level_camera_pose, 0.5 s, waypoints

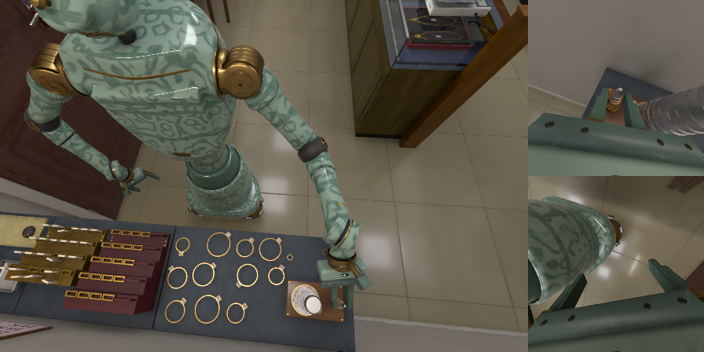R -634 1104 448, 24 97 8, -87 25 -43, 110. L 175 708 -55, 7 64 -77, -100 1 -9, 27. Base. Camera 1650, -3 92 40, 100 4 0
R342776362524597508413525457110 L544677236507564423400501491027 B500500500

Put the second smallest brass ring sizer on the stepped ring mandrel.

L536676252509564424401500488027
